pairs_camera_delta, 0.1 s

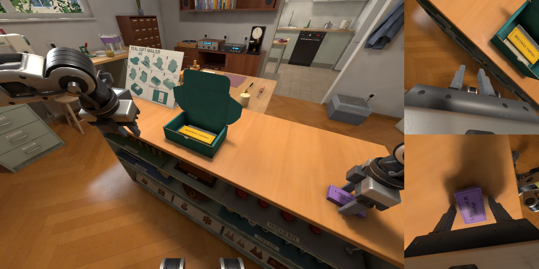R 417 188 390, 0 74 67, -67 50 -55, 74. L -220 -6 414, 0 47 88, 100 1 0, 30. Base. Head 0 42. Camera 414, 0 -74 -67

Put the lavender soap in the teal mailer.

R: position x=+0 y=+0 z=+0 grip=-30 | base forward=+0 left=+0 turn_left=+0.0 | head pan=+0.1 tilt=-0.1
